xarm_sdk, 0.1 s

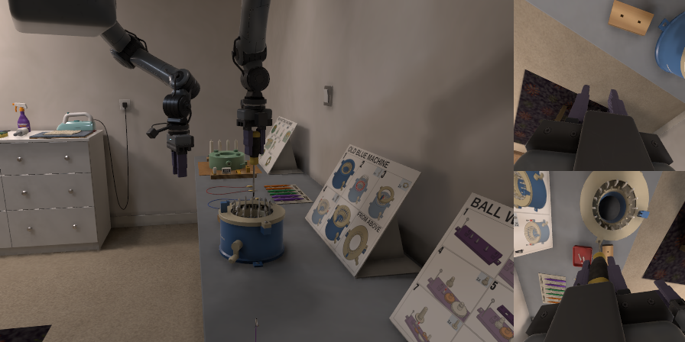R 485 42 272, 0 1 -100, -100 -3 0, 30. L 310 215 190, 0 0 -100, 0 -100 0, 36. Base. Camera -71 -932 473, 49 84 -23, 87 -50 1
right.set_servo_cartesian([485.2, 41.8, 272.2, 179.9, 0.3, -88.1])
right.set_gripper_position(271)
left.set_servo_cartesian([310.0, 215.1, 189.8, 179.9, 0.1, -0.2])
left.set_gripper_position(327)
base.move(0.0, 0.0, 0.0)

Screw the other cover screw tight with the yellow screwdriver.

right.set_servo_cartesian([486.1, 42.1, 271.4, 179.9, 0.4, -61.6])
right.set_gripper_position(0)
left.set_servo_cartesian([310.0, 215.1, 189.4, 179.9, 0.1, -0.2])
